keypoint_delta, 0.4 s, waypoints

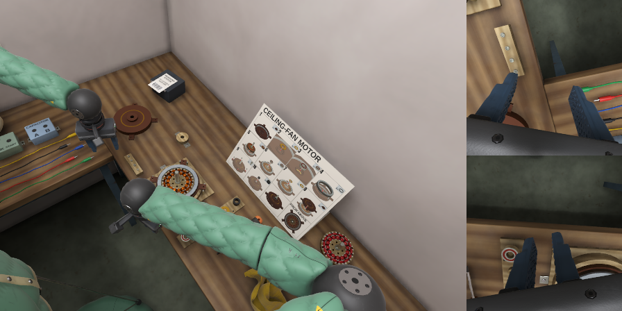R -166 855 304, 0 100 0, -83 1 56, 20. L -362 823 568, 0 100 0, -98 0 -21, 62. Base. Camera 1801, 9 82 56, 99 -10 0

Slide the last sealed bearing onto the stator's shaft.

R580540499514500474486500530 L500499500 B500500500
